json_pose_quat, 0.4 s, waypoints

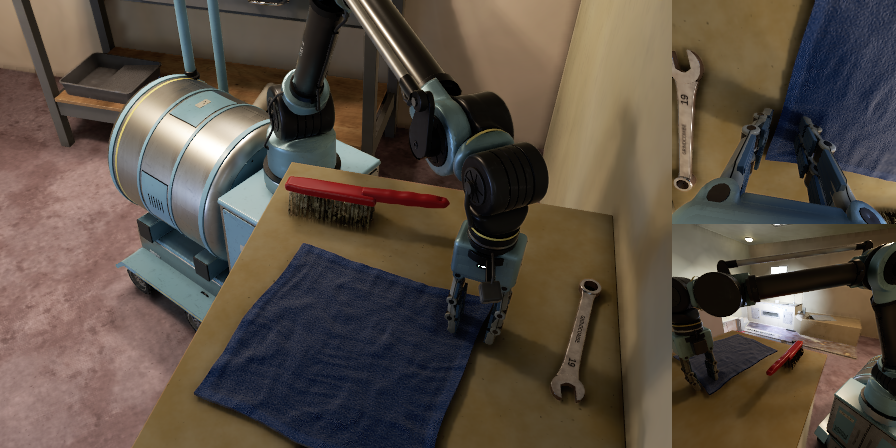R 940 -391 917, 0 0 -100, -96 -27 0, 40. Camera 1170 -992 1640, -47 58 -66, 78 63 0
{"arm": {"position": [0.940, -0.391, 0.917], "rotation": [0.002, -0.798, 0.603, 0.000], "gripper": 0.040}}

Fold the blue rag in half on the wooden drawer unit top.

{"arm": {"position": [0.939, -0.391, 0.912]}}
